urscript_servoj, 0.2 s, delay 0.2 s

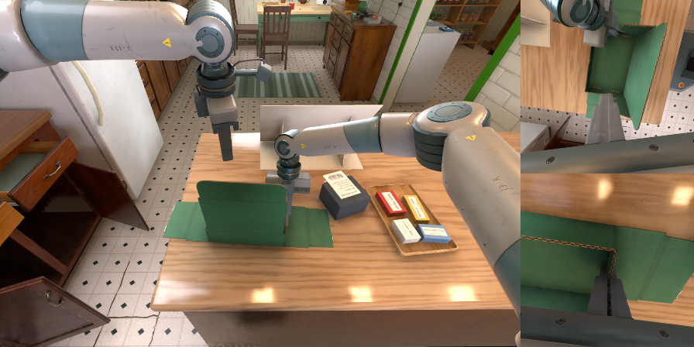R joints 88 12 -117 78 -69 72 58, 575 -42 25, -31 0 -95, 0 -100 0, 2. L joints 109 31 -97 111 -79 87 7, 555 111 308, 9 1 -100, -95 -31 -9, 0. Torso joints 848. Base. Camera 134 6 663, 71 5 -70, 7 -100 0
servoj([1.5378, 0.2146, -2.0339, 1.3552, -1.1997, 1.2525, 1.0161]) # right
rq_move(251) # right
servoj([1.9066, 0.5398, -1.6845, 1.9404, -1.3729, 1.5211, 0.1306]) # left
rq_move(255) # left
set_torso([0.848])
set_base([0.000, 0.000, 0.0000])

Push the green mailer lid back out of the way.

servoj([1.5193, 0.2109, -2.0391, 1.3428, -1.2078, 1.2394, 1.0050]) # right
rq_move(255) # right
servoj([1.9411, 0.5070, -1.6514, 2.1035, -1.3884, 1.5074, 0.0272]) # left
set_torso([0.847])
set_base([0.000, 0.000, 0.0001])
